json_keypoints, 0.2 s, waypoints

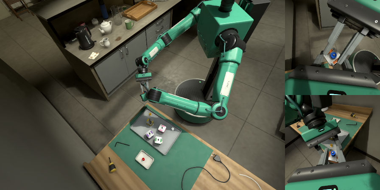R 629 351 957, 0 83 -56, 100 0 0, 27. L 629 350 914, 26 -61 -74, -92 -40 1, 54. Camera 608 938 1735, 4 -58 -81, -99 6 -10
{"right": {"points": [628.9, 252.1, 1024.1, 605.5, 351.3, 956.5, 652.3, 351.5, 956.8]}, "left": {"points": [597.3, 424.2, 1003.2, 594.7, 335.5, 914.3, 662.8, 365.4, 913.6]}}

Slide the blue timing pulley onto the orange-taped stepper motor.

{"right": {"points": [629.0, 251.7, 1042.7, 605.6, 350.9, 975.1, 652.4, 351.1, 975.4]}, "left": {"points": [597.1, 424.3, 1003.9, 599.0, 337.5, 915.0, 658.0, 363.5, 914.3]}}
